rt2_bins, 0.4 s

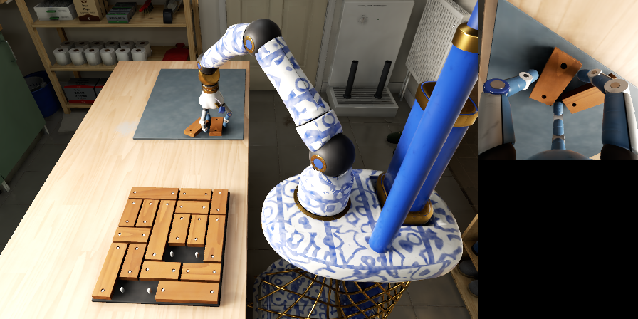R 403 -414 31, -1 0 -100, 100 -1 -1, 71, tips 0 -44 147, 37 22 147, -38 22 146. Base. Camera 273 640 822, 2 -73 -68, -100 -2 -1

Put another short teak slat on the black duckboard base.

0 128 128 126 128 128 128 144 128 129 129 127 128 128 129 128 128 128 128 128
